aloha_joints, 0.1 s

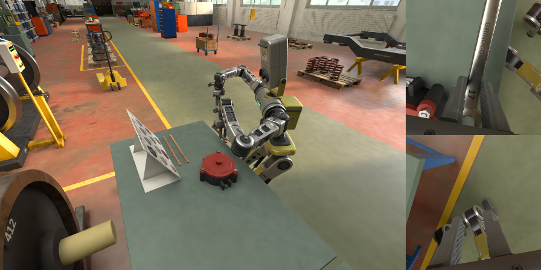R joints 118 67 -106 122 -76 92 75, 358 -269 129, 0 0 -100, -37 -93 0, 26. L joints 88 47 -74 127 -82 103 13, 333 155 119, 1 0 -100, -92 -39 0, 19. Torso joints 360. Base. Camera 404 1086 774, 4 -82 -58, -100 -6 0
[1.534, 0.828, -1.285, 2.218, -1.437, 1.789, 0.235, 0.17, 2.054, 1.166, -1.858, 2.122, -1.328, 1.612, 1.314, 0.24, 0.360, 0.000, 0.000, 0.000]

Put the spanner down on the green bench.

[1.486, 0.821, -1.322, 2.259, -1.499, 1.747, 0.374, 0.07, 2.054, 1.165, -1.858, 2.122, -1.328, 1.612, 1.314, 0.24, 0.360, 0.000, 0.000, 0.000]
